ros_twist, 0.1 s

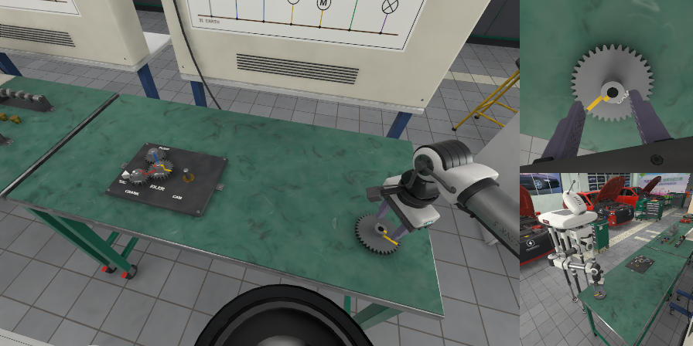R 594 -219 69, 0 0 -100, 87 49 0, 50. Base. Head 13 50. Camera 245 18 601, 63 15 -76, 23 -97 0

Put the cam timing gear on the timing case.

twist: {linear: {x: 0.021, y: 0.007, z: -0.097}, angular: {x: 0.00, y: 0.00, z: 0.00}}
gripper: {position: 0.050}
cmd_vel: {linear: {x: 0.000, y: 0.000}, angular: {z: 0.00}}
head: {pan: 0.00, tilt: 0.00}
